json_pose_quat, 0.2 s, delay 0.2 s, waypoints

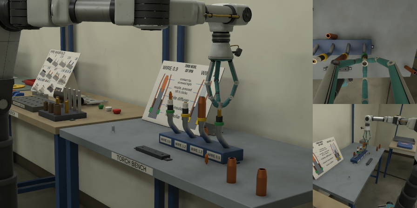R 540 -532 197, -2 -3 -100, -64 -77 4, 15, tips 0 -15 199, 12 7 199, -11 7 199. Base. Camera -818 -1569 482, 70 69 -17, 70 -71 1
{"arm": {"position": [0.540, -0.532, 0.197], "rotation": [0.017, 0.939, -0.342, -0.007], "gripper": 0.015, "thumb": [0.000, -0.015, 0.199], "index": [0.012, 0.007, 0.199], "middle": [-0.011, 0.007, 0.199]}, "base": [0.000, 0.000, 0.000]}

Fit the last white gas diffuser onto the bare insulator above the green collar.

{"arm": {"position": [0.540, -0.532, 0.191], "rotation": [0.013, 0.940, -0.342, -0.005], "gripper": 0.000, "thumb": [0.000, -0.003, 0.195], "index": [-0.005, -0.004, 0.192], "middle": [0.007, -0.003, 0.192]}}
